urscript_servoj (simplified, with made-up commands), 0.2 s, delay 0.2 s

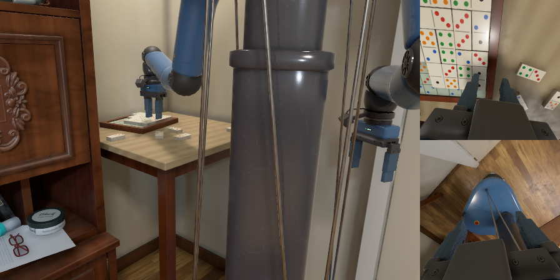R joints -4 -47 135 0 -88 54, 153 -210 798, 0 0 -100, -76 -65 0, 94. L joints 47 15 93 0 -107 -61, 385 539 838, 1 1 -100, -25 -97 -1, 41. Torso joints 678. Base. Camera -712 -74 1078, 91 31 -26, 33 -94 2
right: servoj([-0.0687, -0.8288, 2.3643, 0.0003, -1.5374, 0.9356])
right: rq_move(0)
left: servoj([0.8140, 0.2569, 1.6202, 0.0000, -1.8661, -1.0624])
left: rq_move(143)
set_torso([0.678])
set_base([0.000, 0.000, 0.0000])

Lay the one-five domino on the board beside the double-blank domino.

right: servoj([-0.0660, -0.8295, 2.3644, 0.0010, -1.5361, 0.9329])
left: servoj([0.7319, -0.0228, 1.9654, 0.0012, -1.9369, -1.0548])
set_base([0.000, 0.000, -0.0002])
